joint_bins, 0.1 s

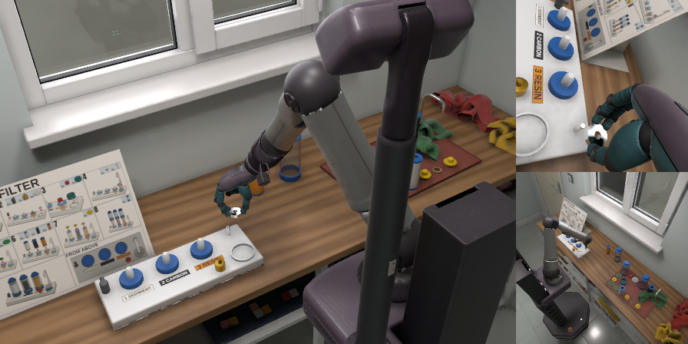R joints -34 32 -33 114 81 43 -113, 489 151 915, -1 0 -100, 55 83 0, 24, tips 14 27 125, 25 66 126, 6 67 126, -10 42 56, -22 42 51. Torso joints 672. Base. Camera -507 595 1868, 70 -37 -61, -49 -87 -4

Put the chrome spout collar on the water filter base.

128 131 130 127 129 128 127 25 128 128 128 128 128 128 128 128 128 128 128 128 128 128 128 128 128 128 128
